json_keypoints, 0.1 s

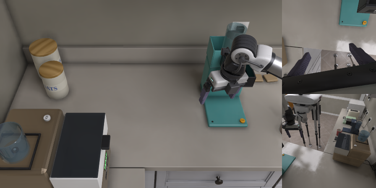R 724 146 282, 12 10 -99, 14 -99 -8, 103. Camera 126 489 993, 67 -9 -73, -15 -99 -1
{"arm": {"points": [709.2, 134.6, 400.1, 715.2, 207.0, 286.6, 732.9, 85.8, 276.7]}}

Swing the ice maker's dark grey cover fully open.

{"arm": {"points": [683.2, 154.8, 392.9, 698.2, 217.9, 283.8, 721.1, 138.9, 272.7]}}
